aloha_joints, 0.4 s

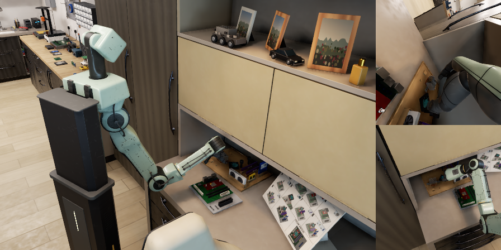R joints 35 18 100 46 -88 -98, 642 -205 142, 54 -19 -82, 45 89 9, 49, tips 20 9 149, 20 103 150, 8 52 89, -13 48 79. Torso joints 611. Base. Camera -702 -895 1148, 73 49 -47, 56 -83 1
[0.611, 0.322, 1.740, 0.798, -1.539, -1.702, 0.43, 0.020, 0.009, 0.149, 0.020, 0.103, 0.150, 0.008, 0.052, 0.089, -0.013, 0.048, 0.079, 0.611, 0.000, 0.000, 0.000]

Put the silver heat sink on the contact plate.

[0.612, 0.325, 1.745, 0.798, -1.544, -1.697, 0.37, 0.020, 0.015, 0.149, 0.020, 0.097, 0.150, 0.008, 0.052, 0.087, -0.013, 0.048, 0.077, 0.584, 0.000, 0.000, 0.000]
